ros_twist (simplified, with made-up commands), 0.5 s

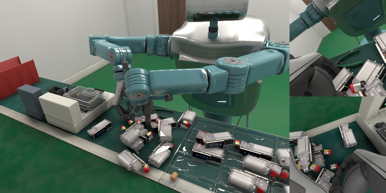R 566 -160 24, -3 73 -68, 57 -55 -61, 0, tips 18 35 107, 19 55 108, 7 44 67. L 558 -117 15, -1 0 -100, 85 52 -1, 45, tips 15 -18 124, 21 -77 125, 4 -79 125. Camera 1091 241 476, -72 -49 -50, -52 85 -9

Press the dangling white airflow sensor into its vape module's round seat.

right_twist: {linear: {x: 0.000, y: 0.000, z: 0.000}, angular: {x: 0.00, y: 0.00, z: 0.00}}
right_gripper: {position: 0.000}
right_thumb: {thumb_x: 0.000, thumb_y: 0.000, thumb_z: 0.000}
right_index: {index_x: 0.000, index_y: 0.000, index_z: 0.000}
right_middle: {middle_x: 0.000, middle_y: 0.000, middle_z: 0.000}
left_twist: {linear: {x: -0.001, y: 0.001, z: 0.000}, angular: {x: 0.02, y: 0.02, z: 0.07}}
left_gripper: {position: 0.022}
left_thumb: {thumb_x: 0.003, thumb_y: -0.028, thumb_z: -0.007}
left_index: {index_x: -0.001, index_y: 0.024, index_z: -0.004}
left_middle: {middle_x: 0.000, middle_y: 0.015, middle_z: -0.002}
